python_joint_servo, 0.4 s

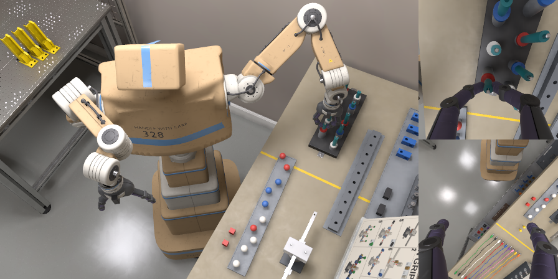R joints 157 -11 -146 67 -65 85 60, 387 -131 1257, 0 0 -100, 0 100 0, 126, tips 0 -74 146, 0 74 147. L joints 44 136 -78 127 -52 12 -25, 56 575 953, 0 0 -100, 41 91 0, 8, tips 0 13 145, 0 -12 146. Torso joints 517. Base. Camera 851 146 2365, -50 -1 -87, 12 99 -8
right.servo_j([2.741, -0.185, -2.554, 1.164, -1.127, 1.478, 1.053])
right.gripper.move(0.126)
right.move_thumb(0.000, -0.074, 0.146)
right.move_index(0.000, 0.074, 0.147)
left.servo_j([0.771, 2.370, -1.360, 2.218, -0.910, 0.203, -0.440])
left.gripper.move(0.008)
left.move_thumb(0.000, 0.013, 0.145)
left.move_index(0.000, -0.012, 0.146)
torso.move(0.517)
base.move(0.000, 0.000, 0.000)

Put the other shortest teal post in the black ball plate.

left.servo_j([0.775, 2.356, -1.381, 2.213, -0.899, 0.184, -0.442])
left.gripper.move(0.000)
left.move_thumb(0.000, -0.007, 0.135)
left.move_index(0.000, 0.017, 0.130)
